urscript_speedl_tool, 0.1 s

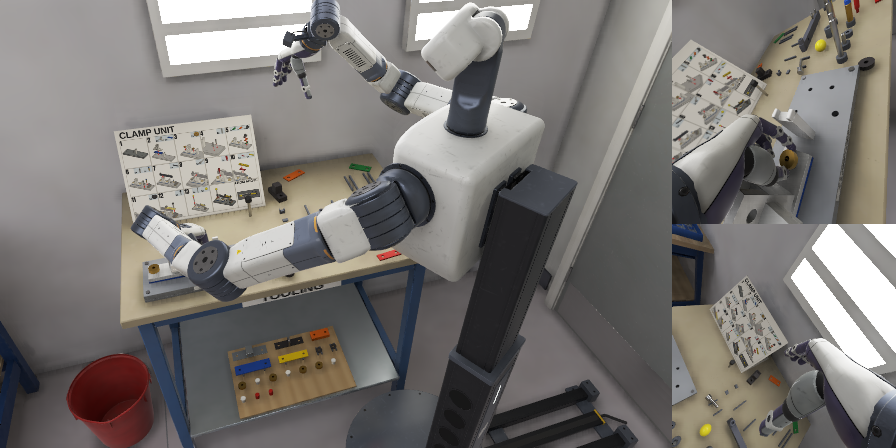R -107 553 1241, 0 100 0, -74 0 67, 96, tips 15 -12 123, 21 106 124, 4 106 125, -13 107 122, -28 104 102. L -370 954 1012, 2 100 1, -44 2 -90, 5, tips 2 -32 125, 29 -60 126, 7 -44 69, -10 -42 62, -22 -40 56. Base. Camera 1015, 1 63 77, 100 -2 0

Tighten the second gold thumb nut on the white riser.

speedl(in_tool([0.000, 0.000, 0.000, 0.00, 0.00, 0.00]), a=5) # right
rq_move(0) # right
set_thumb([0.000, 0.000, 0.000]) # right
set_index([0.000, 0.000, 0.000]) # right
set_middle([0.000, 0.000, 0.000]) # right
set_ring([0.000, 0.000, 0.000]) # right
set_little([0.000, 0.000, 0.000]) # right
speedl(in_tool([0.000, 0.000, 0.000, 0.00, 0.00, 0.00]), a=5) # left
rq_move(241) # left
set_thumb([-0.023, 0.018, 0.000]) # left
set_index([0.022, -0.019, 0.001]) # left
set_middle([0.000, 0.000, 0.000]) # left
set_ring([0.000, 0.000, 0.000]) # left
set_little([0.000, 0.000, 0.000]) # left
set_base([0.000, 0.000, 0.00])
